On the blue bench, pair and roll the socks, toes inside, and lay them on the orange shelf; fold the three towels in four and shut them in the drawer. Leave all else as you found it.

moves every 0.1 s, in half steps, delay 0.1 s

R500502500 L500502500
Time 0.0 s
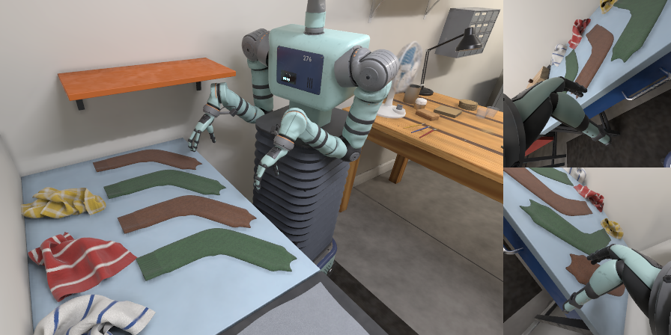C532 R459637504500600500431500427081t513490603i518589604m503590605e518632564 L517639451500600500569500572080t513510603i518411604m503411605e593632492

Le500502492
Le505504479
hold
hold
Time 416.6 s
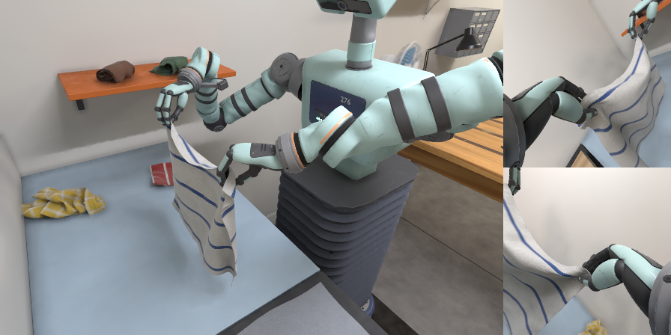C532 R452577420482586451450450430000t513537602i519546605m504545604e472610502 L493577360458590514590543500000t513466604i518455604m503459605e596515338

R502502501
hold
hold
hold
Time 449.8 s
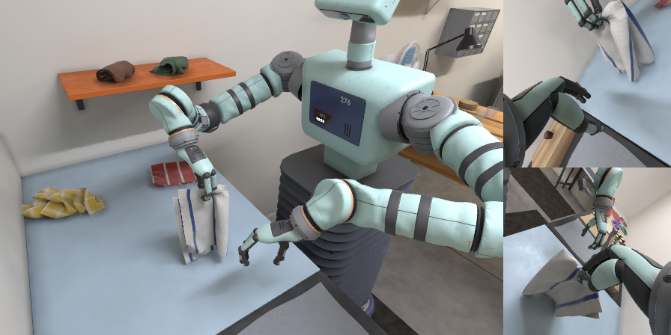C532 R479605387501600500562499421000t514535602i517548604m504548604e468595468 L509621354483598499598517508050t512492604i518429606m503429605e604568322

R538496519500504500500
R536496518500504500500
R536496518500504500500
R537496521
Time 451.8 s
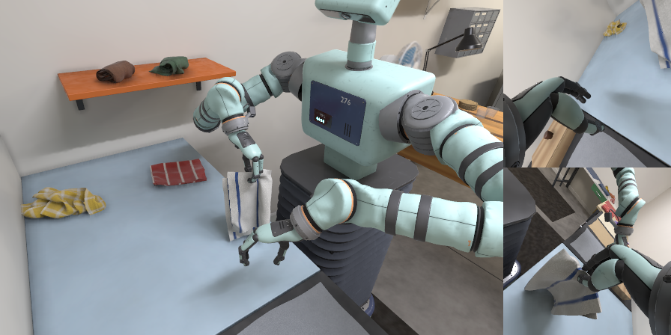C532 R502606406500600500557500418000t514535602i517548604m504548604e467601482 L509621354483598499598517508050t512492604i518429606m503429605e604568322

R493514514
R489518519498500499500e510524524
R486522524495500497500e515532532
R485526526495500497500 L501502503
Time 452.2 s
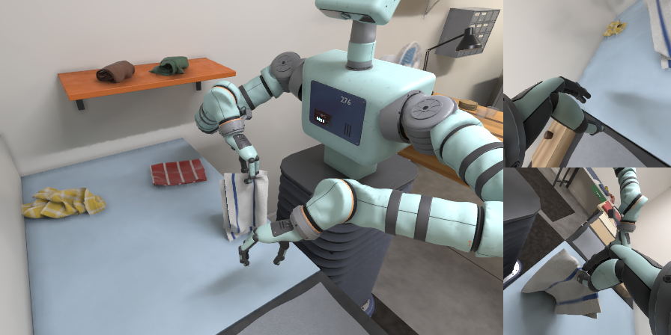C532 R500610410501600498557498418000t514535602i517548604m504548604e469606487 L509621354483598499598517508050t512492604i518429606m503429605e604568322

R485526526495500497500
R486526524495500497500
R486526524497500498500
R486526524497500498500
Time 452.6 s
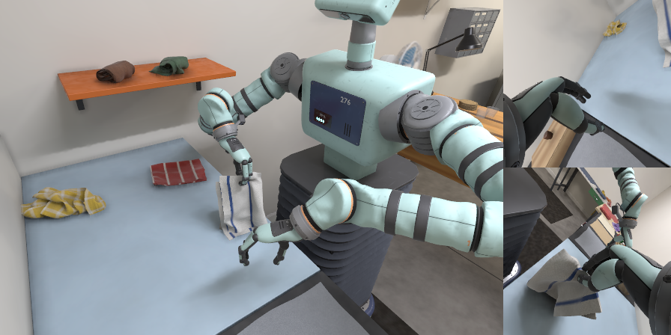C532 R496615415504600495557493418000t514535602i517548604m504548604e472612496 L509621354483598499598517508050t512492604i518429606m503429605e604568322

R485526526495500497500
R485526526495500497500
R485526526495500497500
R486524524495500497500e524522529
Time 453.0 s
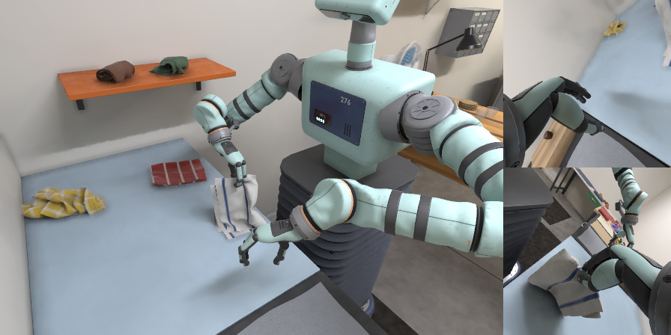C532 R493621420507599491556488418000t514535602i517548604m504548604e477616504 L509621354483598499598517508050t512492604i518429606m503429605e604568322

R486524524497500498500
R484526527495500497500
R481524531495500497500
R481524531495500497500
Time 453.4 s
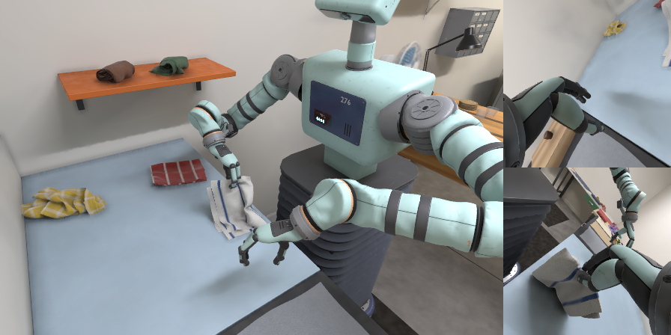C532 R489626426510599487556484419000t514535602i517548604m504548604e482620512 L509621354483598499598517508050t512492604i518429606m503429605e604568322

R481524531493500495500
R481524531492500497500
R480524530494500498500e526514525
R480524530495500497500
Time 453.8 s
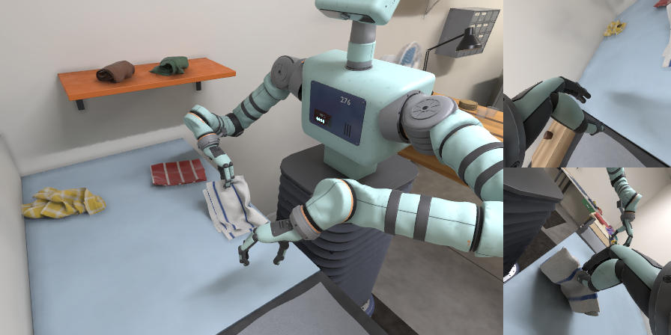C532 R484631432513597482555478420000t514535602i517548604m504548604e488623519 L509621354483598499598517508050t512492604i518429606m503429605e604568322

R481524531493500495500
R481524531493500495500
R481524531495500497500i500491497
R481522531495500497500
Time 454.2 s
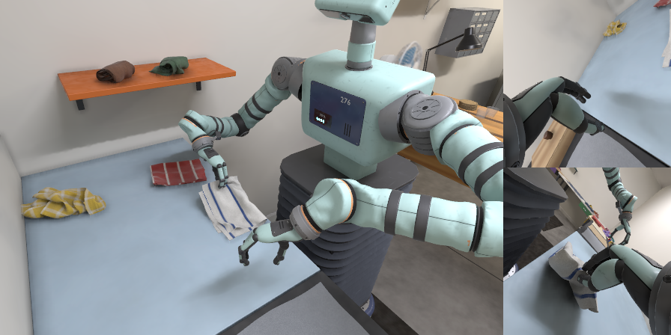C532 R480636439516596477555472421000t514535602i518548604m504548604e493625524 L509621354483598499598517508050t512492604i518429606m503429605e604568322

R481524531495500497500
R482524529495500497500t500510496e521506512
R482524529493502495500m500496499e519506511
R482520529493500495500e513502513
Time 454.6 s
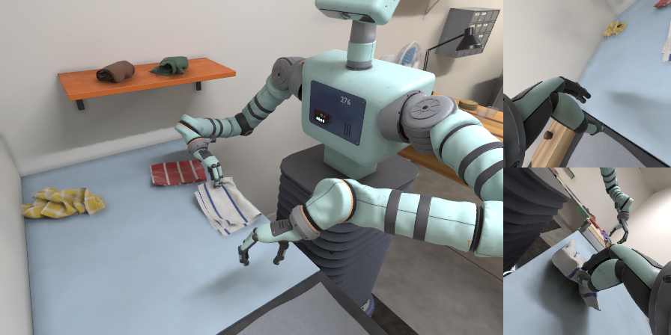C532 R475641445519594472553466422000t514535602i518548605m504548604e497626527 L509621354483598499598517508050t512492604i518429606m503429605e604568322

R481516531493500495500
R480516530493500495500t500511496
R482516529493500495500
R482514529493500495500
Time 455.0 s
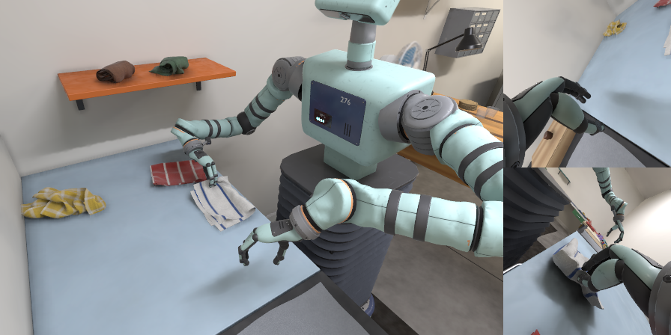C532 R471644452523591467552460424000t514535603i518548605m504548605e499625530 L509621354483598499598517508050t512492604i518429606m503429605e604568322

R482514529493500495500i499491497m500496498
R482516529493500495500
R484514528493500495500
R491508516i499490496
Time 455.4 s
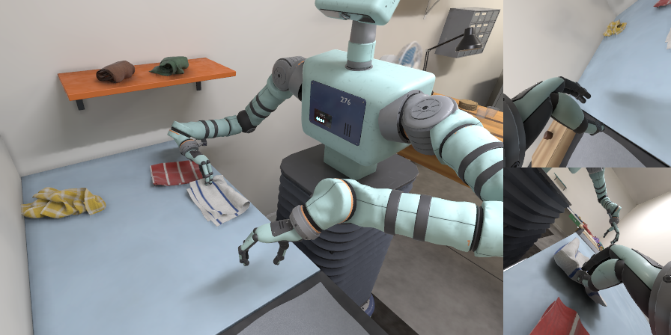C532 R467647458527589462550454427000t514535603i518548605m503548605e499625532 L509621354483598499598517508050t512492604i518429606m503429605e604568322

hold
R500502500500500500500
hold
R502502501
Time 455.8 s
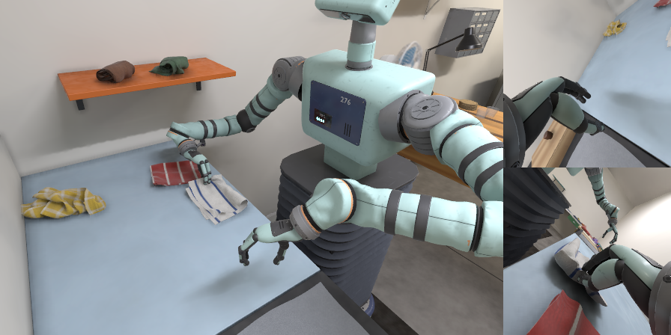C532 R466647458527588461550453427000t514535603i517548605m503548605e499624532 L509621354483598499598517508050t512492604i518429606m503429605e604568322

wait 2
R502500501503500502500t500507498i500493498m500497499
R501500503507500505500t499498500i500500499m500501500
R499500504508500506500t499492501i500503500m500504500
R501498503507500507500t499492501i500504500
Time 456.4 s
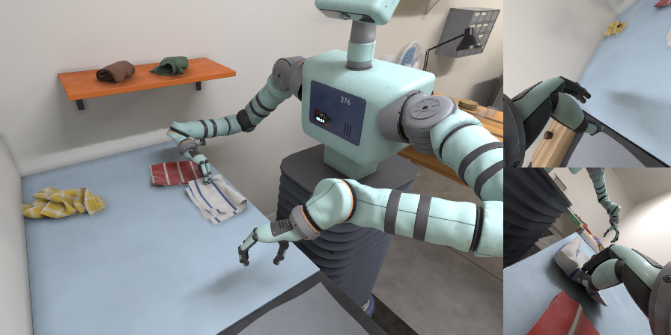C532 R466647459525590465551457426002t514534603i517548605m503548605e498624533 L509621354483598499598517508050t512492604i518429606m503429605e604568322

R499498502507500507500t499489501i500507500m500506500
R499500502508500506500t500494501i500504501m500504501
R501500503508500506500t500494500i500506500m500506500
R499498504508500506500t500497500i500503500m500503500
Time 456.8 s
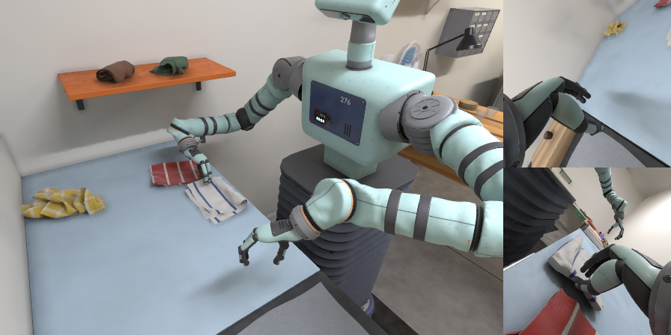C532 R466647459521593470553464423018t513524604i517554605m503554605e497622534 L509621354483598499598517508050t512492604i518429606m503429605e604568322

R499498504508500506500t500495500i500506500m500506500e496498499
R501500503508500506500t500497500i500503500m500502500
R501500503508500506500t500494500i500506500m500506500
R501496503507500505500t500495500
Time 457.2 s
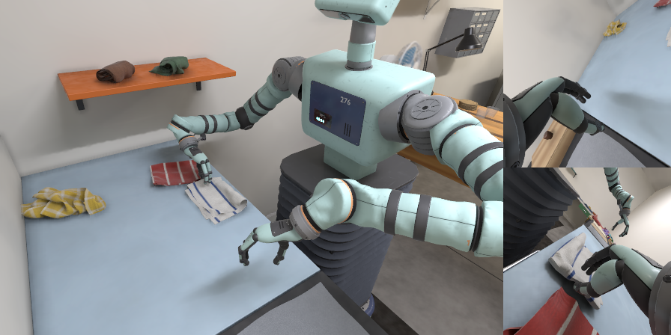C532 R465646460516596477554471421027t513520604i517559605m503559605e496622534 L509621354483598499598517508050t512492604i518429606m503429605e604568322

R502488501505504503500
R503480499505506503500
R503474499503506502500
R503474499503508502500
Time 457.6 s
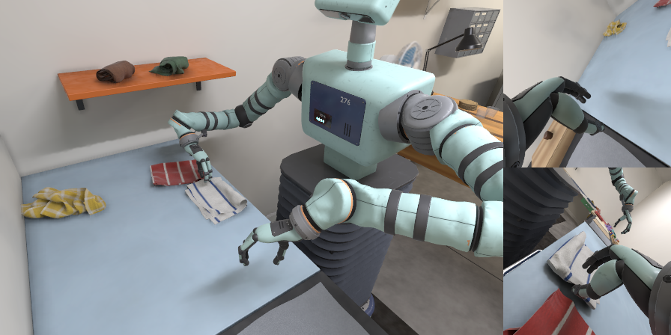C532 R465643460513597480552476418035t512515604i517563605m503563605e495619536 L509621354483598499598517508050t512492604i518429606m503429605e604568322

R503476499503508502500
R498478496503510502500
R480486479500518500500
R462494467498526499500
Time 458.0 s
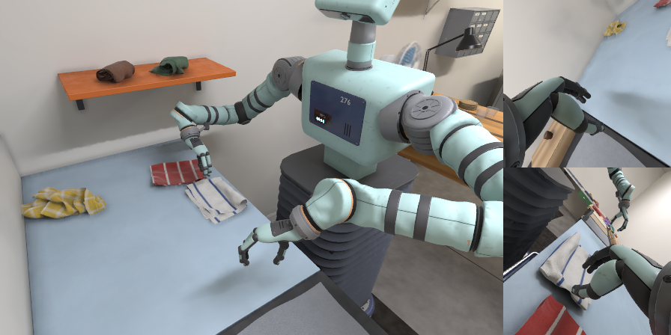C532 R464637459510598482546479414036t512515604i517563605m503563605e494618536 L509621354483598499598517508050t512492604i518429606m503429605e604568322

R456498462497530501500e491516464
R456498462497530501500e494518462
R457498461497530501500e492516463
R455498459497530501500
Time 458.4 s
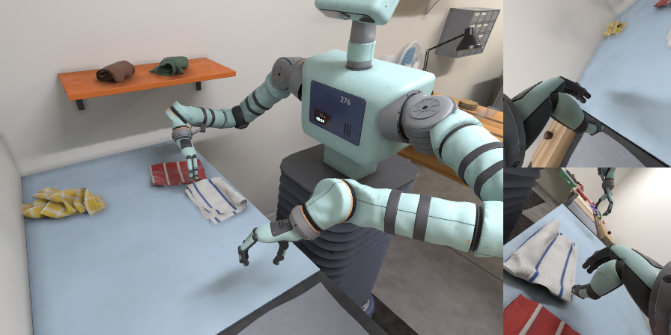C532 R454636450507597478526478406036t512515604i517563605m503563605e491621528 L509621354483598499598517508050t512492604i518429606m503429605e604568322

R455498459497530501500
R456498462496532502500
R456498462496532502500
R457498461499530502500e491510457
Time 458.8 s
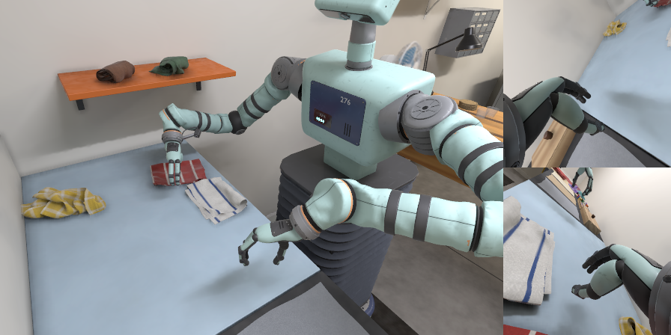C532 R442636440500597475500475403036t512515604i517563605m503563605e489623521 L509621354483598499598517508050t512492604i518429606m503429605e604568322

R457498461499530502500e491510453
R459498464497528501500
R476498479497516501500
hold
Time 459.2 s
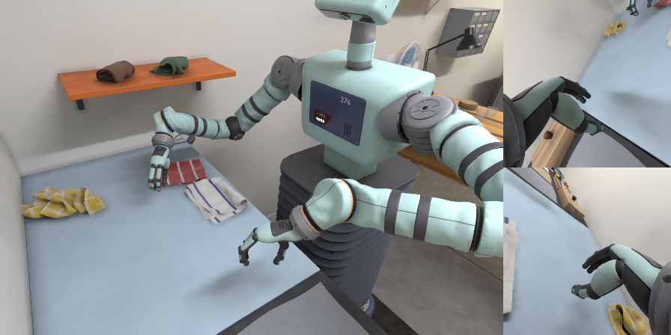C532 R434635433497597475483475405036t512515604i517563605m503563605e487624513 L509621354483598499598517508050t512492604i518429606m503429605e604568322

hold
R499502502502504501500
R473504496502514501500
R447504493503524499500t500501500
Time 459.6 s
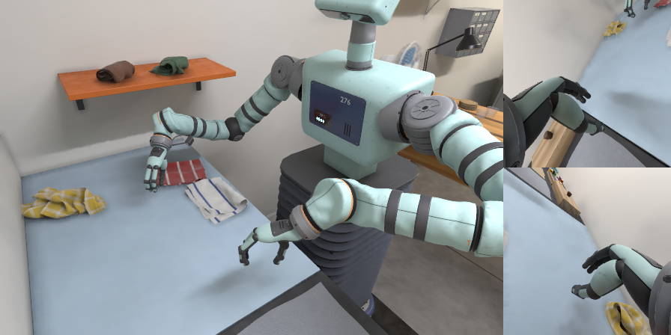C532 R433635433495597475480475405036t512515604i517563605m503563605e487624511 L509621354483598499598517508050t512492604i518429606m503429605e604568322

R437504493504530498500
R436502490506530499500
R436502490504530501500i500499500m500499500
R438502491504530501500
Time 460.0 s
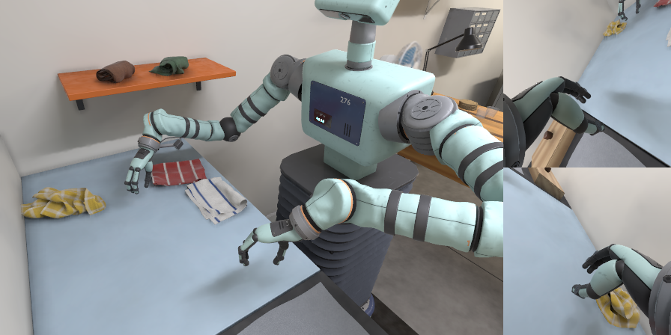C532 R419636430492598480460478411035t513516604i517563605m503563605e481621505 L509621354483598499598517508050t512492604i518429606m503429605e604568322

R445502491506524499500
R452504492506518499500e480482462
R454504493506516499500
R456502494505516496500
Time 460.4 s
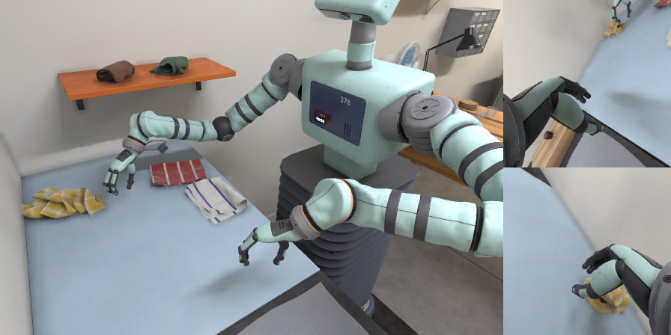C532 R406636429491598485445482418034t513516604i517563605m503563605e477617497 L509621354483598499598517508050t512492604i518429606m503429605e604568322

R457502492505514496500
R457502492507514497500
R454502493507516497500
R458502493504514498500
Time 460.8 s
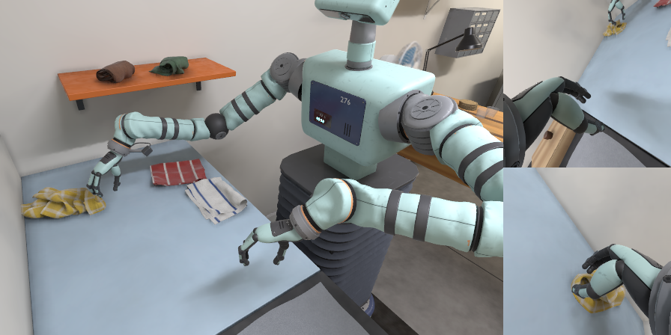C532 R396637427493599491436488424034t513516604i517563605m503563605e471610489 L509621354483598499598517508050t512492604i518429606m503429605e604568322

R476502496503508499500
R493500500
hold
hold
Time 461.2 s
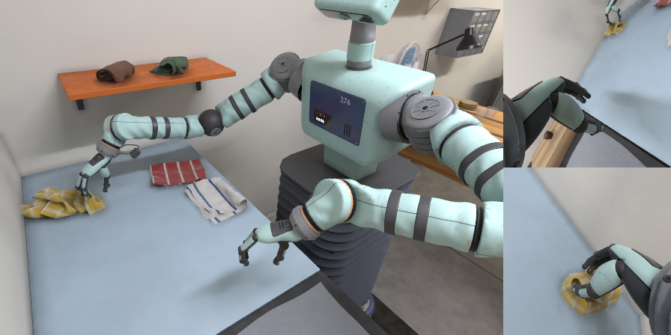C532 R391637426493599493432490428034t513516604i517562605m503563605e469607486 L509621354483598499598517508050t512492604i518429606m503429605e604568322

R496508499505494506500
R489516495512488511500
R487518494514486515500
R488518496514486515500
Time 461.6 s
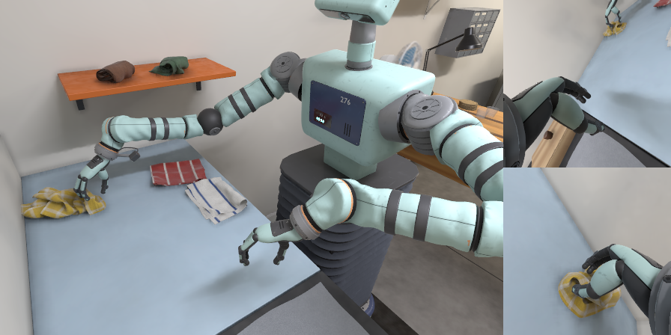C532 R389640425486599499438491422034t513516604i517562605m503563605e469605485 L509621354483598499598517508050t512492604i518429606m503429605e604568322

R488516496514486515500
R489518495513486513500
R492518497507490507500
R497518501
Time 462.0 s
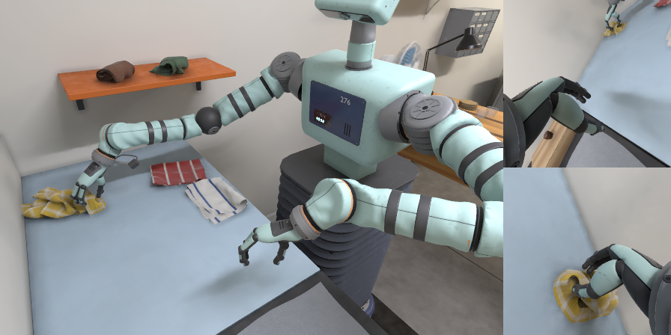C532 R386643425478597506446493416034t513516604i517563605m503563605e468603482 L509621354483598499598517508050t512492604i518429606m503429605e604568322

R501520503
R501520503
R502518501
R500518500
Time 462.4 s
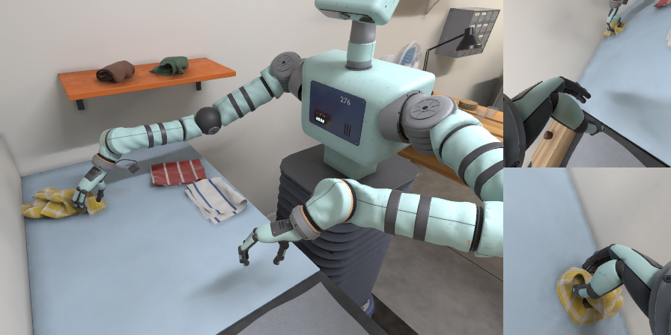C532 R386648425478597506447493416034t513516604i517562605m503563605e468603481 L509621354483598499598517508050t512492604i518429606m503429605e604568322

R499518502
R501516503
R501510503
hold
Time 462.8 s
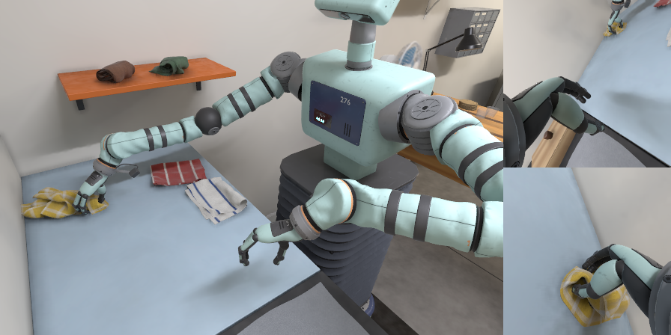C532 R385651425478597506447493416034t512516604i517562605m503562605e468602480 L509621354483598499598517508050t512492604i518429606m503429605e604568322

hold
Rt500502500i500498500m500498500
Rt501504500m500499500
Rt501509499i500495500m500498500
Rt501513498i500493499m500496499
Ri500493499m500495499
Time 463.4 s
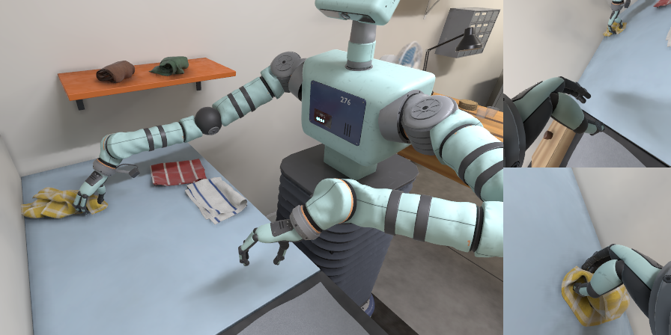C532 R385651425478597506447493416020t513526603i517556605m503559605e468602480 L509621354483598499598517508050t512492604i518429606m503429605e604568322

R502502501t501509498i500494498m500495499
Ri500495499m500496500
Rt500504499m500496500
Ri500497500
